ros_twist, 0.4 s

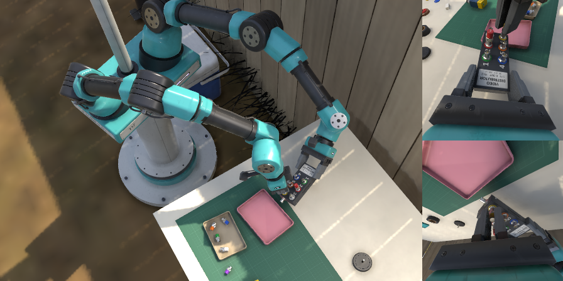R 785 -40 102, 28 8 -96, -73 67 -15, 10. L 809 72 79, 14 -86 -49, -96 1 -29, 60. Camera 1122 -541 1585, -37 29 -88, 74 67 -10

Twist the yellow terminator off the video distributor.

right_twist: {linear: {x: -0.002, y: 0.000, z: 0.005}, angular: {x: -0.02, y: -0.01, z: 0.08}}
right_gripper: {position: 0.000}
left_twist: {linear: {x: 0.000, y: 0.000, z: 0.000}, angular: {x: 0.00, y: 0.00, z: 0.00}}
left_gripper: {position: 0.050}
